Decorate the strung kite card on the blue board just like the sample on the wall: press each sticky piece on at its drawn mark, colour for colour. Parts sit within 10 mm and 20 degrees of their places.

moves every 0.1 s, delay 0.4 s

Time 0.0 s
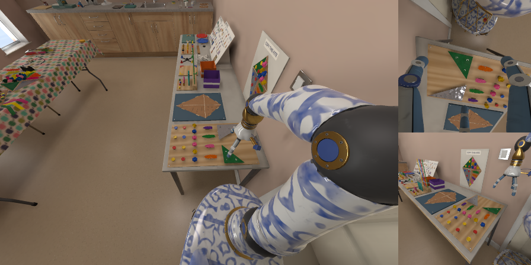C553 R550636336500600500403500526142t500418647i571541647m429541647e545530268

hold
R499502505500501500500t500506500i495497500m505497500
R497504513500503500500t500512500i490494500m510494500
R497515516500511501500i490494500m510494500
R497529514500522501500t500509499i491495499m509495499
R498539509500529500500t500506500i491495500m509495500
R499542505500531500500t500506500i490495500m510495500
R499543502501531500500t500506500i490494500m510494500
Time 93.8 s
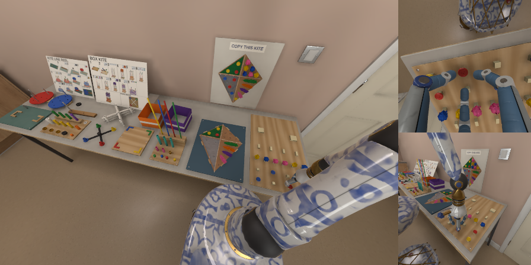C553 R624679300500600500444500583039t500473647i524514647m476514647e589546279

R500517499
R500514500t500503500i498498500m503498500
R499508500t500505500i496497500m505497500
Rt500505500m505497500
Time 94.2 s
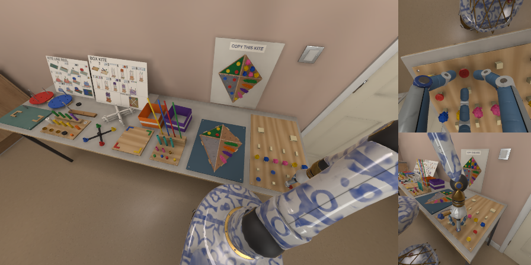C553 R625681300500600500444500583039t500473647i524514647m476514647e590547280

Rt500505500i495498500m505497500
R500500500t500505500i495498500m505497500
Rt500505500i495498500m505497500
Rt500501500i496497500m506497499
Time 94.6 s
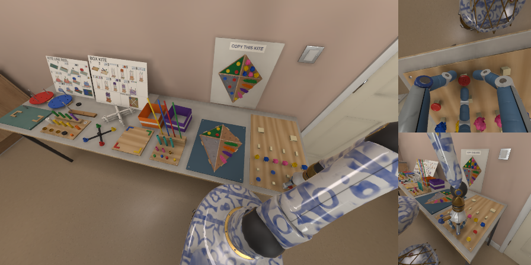C553 R625687300500600500444500583034t500475647i522513647m478512647e593551282

Rt500499500i496497500m501500499
Ri495497500
Rt500505498i496498498m506496497
Rt500508497i495497496m509495496
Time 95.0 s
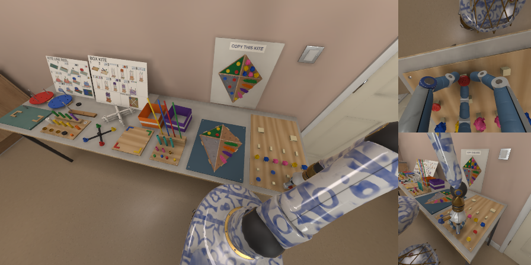C553 R625687300500600500444500583023t500481647i517510647m483510647e593551282

Ri495497496
Rt500506498
Ri494497497
R500499500
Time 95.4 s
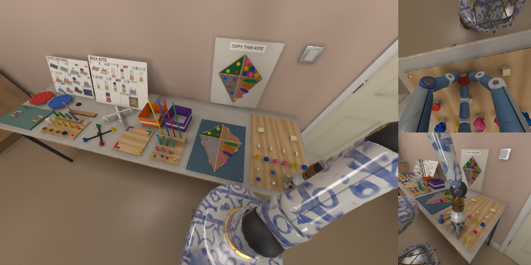C553 R624687300500600500444500583021t500480647i514508647m484509647e593551282

R500492500t500505498
R500485500
R500483499
R500486499
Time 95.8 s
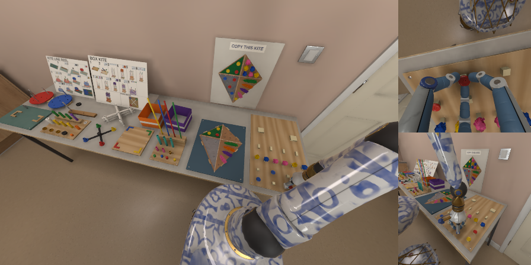C553 R624687300500600500444500583020t500481647i515509646m485510647e593551282

R500492500
hold
hold
hold
